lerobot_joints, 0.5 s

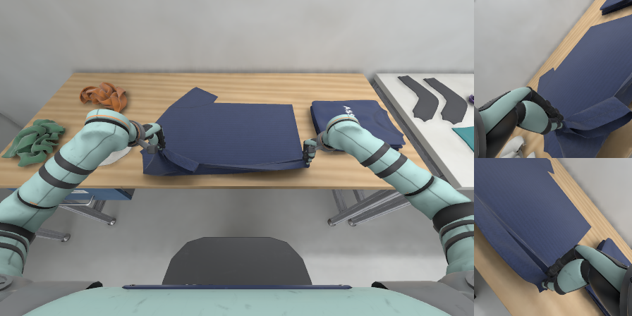R joints 30 53 -33 107 77 -94 65, 446 -255 874, -30 0 -95, 95 12 -30, 0, tips 12 29 105, 18 41 105, 4 42 106. L joints 24 52 -20 126 69 -100 70, 444 245 965, 1 0 -100, -99 13 -1, 0, tips 11 -33 105, 18 -39 105, 4 -40 105. Torso joints 298. Base. Head 0 53. Camera 103 0 1414, 55 0 -84, 0 -100 0
{"right_j1.pos": 30.2, "right_j2.pos": 52.5, "right_j3.pos": -33.3, "right_j4.pos": 107.2, "right_j5.pos": 76.5, "right_j6.pos": -94.5, "right_j7.pos": 65.4, "right_grip.pos": 0, "right_thumb_x.pos": 12.4, "right_thumb_y.pos": 29.5, "right_thumb_z.pos": 105.1, "right_index_x.pos": 17.8, "right_index_y.pos": 40.6, "right_index_z.pos": 105.0, "right_middle_x.pos": 3.6, "right_middle_y.pos": 42.2, "right_middle_z.pos": 105.9, "left_j1.pos": 23.7, "left_j2.pos": 52.3, "left_j3.pos": -19.5, "left_j4.pos": 126.3, "left_j5.pos": 68.6, "left_j6.pos": -100.1, "left_j7.pos": 70.3, "left_grip.pos": 0, "left_thumb_x.pos": 11.4, "left_thumb_y.pos": -32.7, "left_thumb_z.pos": 104.9, "left_index_x.pos": 18.3, "left_index_y.pos": -39.2, "left_index_z.pos": 104.6, "left_middle_x.pos": 3.5, "left_middle_y.pos": -40.4, "left_middle_z.pos": 105.0, "t1.pos": 298.3, "forward.pos": 0.0, "left.pos": 0.0, "turn_left.pos": 0.0, "pan.pos": 0.0, "tilt.pos": 52.7}

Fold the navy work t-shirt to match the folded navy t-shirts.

{"right_j1.pos": 36.2, "right_j2.pos": 50.1, "right_j3.pos": -35.7, "right_j4.pos": 98.9, "right_j5.pos": 82.3, "right_j6.pos": -99.4, "right_j7.pos": 66.7, "right_grip.pos": 0, "right_thumb_x.pos": 16.6, "right_thumb_y.pos": 62.8, "right_thumb_z.pos": 88.4, "right_index_x.pos": 15.0, "right_index_y.pos": 19.8, "right_index_z.pos": 93.0, "right_middle_x.pos": 4.3, "right_middle_y.pos": 30.0, "right_middle_z.pos": 98.9, "left_j1.pos": 32.8, "left_j2.pos": 48.1, "left_j3.pos": -22.8, "left_j4.pos": 113.2, "left_j5.pos": 69.4, "left_j6.pos": -100.2, "left_j7.pos": 67.9, "left_grip.pos": 1, "left_thumb_x.pos": 17.0, "left_thumb_y.pos": -64.9, "left_thumb_z.pos": 87.6, "left_index_x.pos": 14.3, "left_index_y.pos": -19.7, "left_index_z.pos": 93.0, "left_middle_x.pos": 4.4, "left_middle_y.pos": -30.0, "left_middle_z.pos": 99.0, "t1.pos": 298.4, "forward.pos": 0.1, "left.pos": -0.2, "turn_left.pos": 0.0, "pan.pos": 0.0, "tilt.pos": 52.7}
